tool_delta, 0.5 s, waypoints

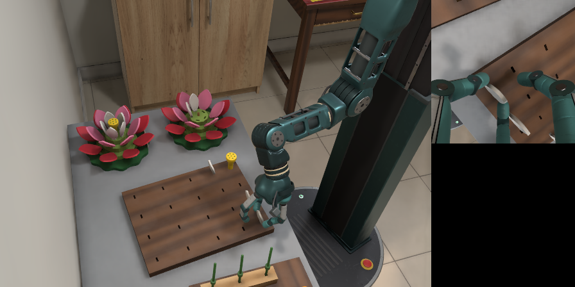R 143 991 651, -28 95 -12, -78 -15 61, 45, tips 0 -31 153, 27 16 153, -27 15 152. Base. Camera 1057, 2 74 68, 100 -3 0

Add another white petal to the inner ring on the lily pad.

R500500500500500500475t500507498i491495497m509495497 B500500500
